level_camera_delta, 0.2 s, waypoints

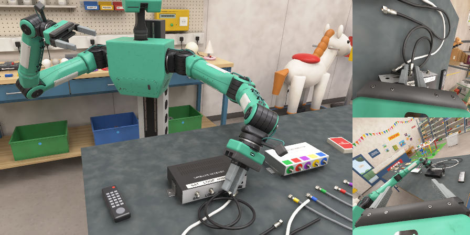R -330 114 956, 94 19 -29, -34 31 -89, 110. L 151 452 572, -43 78 -45, -76 -58 -29, 17. Camera 492, 1 40 92, 100 -1 0

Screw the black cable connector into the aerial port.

R500500500500500500500 L498500500508499473509
